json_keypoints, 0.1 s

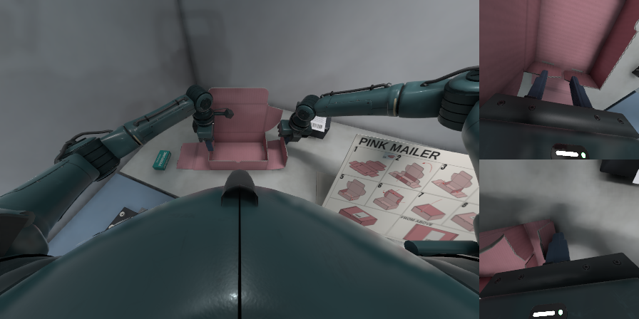R 542 -194 49, 19 8 -98, 2 -100 -8, 0. L 513 115 75, 3 -1 -100, -100 -2 -3, 44. Base. Head 0 56. Camera 98 -1 569, 56 0 -83, 0 -100 0
{"right": {"points": [518.9, -204.3, 166.4, 542.0, -184.2, 49.9, 542.5, -204.1, 48.3]}, "left": {"points": [510.1, 116.0, 194.7, 481.5, 114.3, 73.9, 545.3, 115.8, 75.6]}, "base": [0.0, 0.0, 0.000], "head": [0.000, 0.977]}

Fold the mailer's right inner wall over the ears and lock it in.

{"right": {"points": [509.9, -187.4, 179.7, 541.2, -173.4, 64.2, 541.6, -193.6, 63.7]}, "left": {"points": [510.7, 117.0, 178.8, 479.4, 115.6, 59.0, 540.3, 116.5, 58.5]}}
